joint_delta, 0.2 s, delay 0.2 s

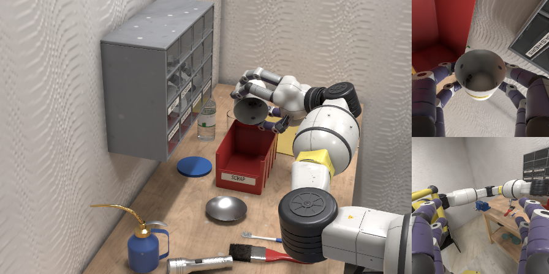R joints 46 20 -19 123 -71 72 -98, 475 12 396, -22 97 -7, 96 20 -22, 202, tips 29 -117 235, 29 116 235, -29 116 235, -29 -116 235. L joints 79 40 -74 93 -165 73 104, 1054 409 224, 90 28 -33, 12 56 82, 91, tips 29 59 234, 29 -58 234, -29 -59 234, -29 59 234. Torso joints 591. Camera -272 1273 971, 77 -41 -49, -46 -89 2

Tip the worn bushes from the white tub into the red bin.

R498500500500500500498500i500500500 L607532320531501469766485t500491499i500511499m500515498r500484498 T502
